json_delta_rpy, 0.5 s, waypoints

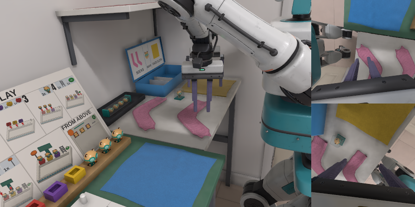R 396 -210 94, -7 23 -97, -95 -30 0, 128. L 332 44 99, 3 -8 -100, 96 28 1, 32. Base. Camera 110 786 459, 44 -80 -40, -89 -45 -8

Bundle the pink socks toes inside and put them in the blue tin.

{"right": {"position": {"x": 6.7, "y": 26.3, "z": -6.4}, "rotation": {"roll": -8.5, "pitch": -2.6, "yaw": -0.5}}, "left": {"position": {"x": -0.3, "y": 0.0, "z": -0.3}}}
